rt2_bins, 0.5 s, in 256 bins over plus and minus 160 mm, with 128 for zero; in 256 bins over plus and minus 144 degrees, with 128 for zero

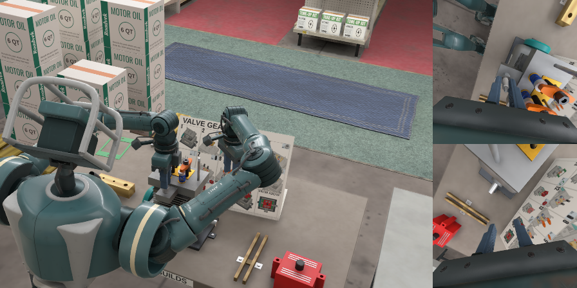R 520 -239 221, 0 0 -100, 62 79 0, 38. L 350 -92 247, 0 0 -100, 99 15 0, 16. Base. Camera -722 -667 1165, 79 31 -54, 39 -92 5

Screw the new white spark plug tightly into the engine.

0 128 128 128 128 128 128 166 128 129 128 128 128 169 217 128 128 128
